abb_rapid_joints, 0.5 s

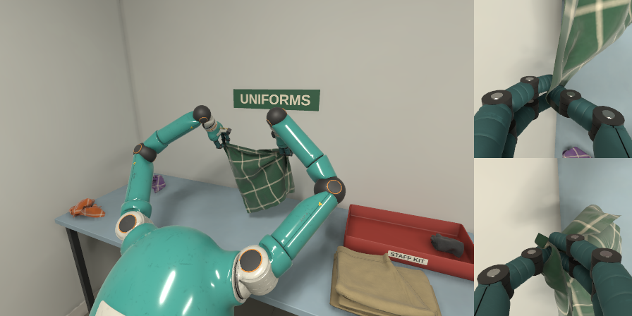R joints 148 63 -53 87 77 -108 -128, 589 -173 414, 71 -1 -71, -71 2 -71, 0, tips 0 -8 146, 12 4 148, -12 6 147. L joints 160 64 -74 87 -93 97 -125, 589 138 411, 71 -1 -70, -70 1 -71, 0, tips 0 4 146, 12 -4 146, -12 -5 148. Torso joints 303. Base. Camera -437 -462 735, 84 44 -32, 46 -89 -3
T_ROB_R: MoveAbsJ [147.6,63.2,-53.4,86.6,76.7,-108.2,-128.2], vmax, fine, tool0;
T_ROB_R: g_MoveTo 0.0;
T_ROB_R: Set_thumb [0.0,-7.5,145.9];
T_ROB_R: Set_index [11.5,4.0,147.6];
T_ROB_R: Set_middle [-11.5,6.1,147.2];
T_ROB_L: MoveAbsJ [160.0,63.8,-74.0,86.7,-93.2,96.8,-124.8], vmax, fine, tool0;
T_ROB_L: g_MoveTo 0.0;
T_ROB_L: Set_thumb [0.0,4.2,145.7];
T_ROB_L: Set_index [11.5,-4.4,146.5];
T_ROB_L: Set_middle [-11.5,-5.5,148.3];
Set_torso [303.1];
Set_base [0.0,0.0,0.0];

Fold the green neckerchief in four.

T_ROB_R: MoveAbsJ [147.1,64.3,-53.0,86.7,76.8,-107.9,-129.3], vmax, fine, tool0;
T_ROB_R: g_MoveTo 0.4;
T_ROB_R: Set_thumb [0.0,7.0,139.0];
T_ROB_R: Set_index [11.5,-8.6,141.7];
T_ROB_R: Set_middle [-11.5,-4.3,142.7];
T_ROB_L: MoveAbsJ [159.9,64.7,-73.8,87.1,-93.2,96.9,-125.2], vmax, fine, tool0;
T_ROB_L: Set_thumb [0.0,-12.1,137.1];
T_ROB_L: Set_index [11.5,7.6,140.8];
T_ROB_L: Set_middle [-11.5,11.1,140.3];
Set_base [0.1,0.1,0.0];
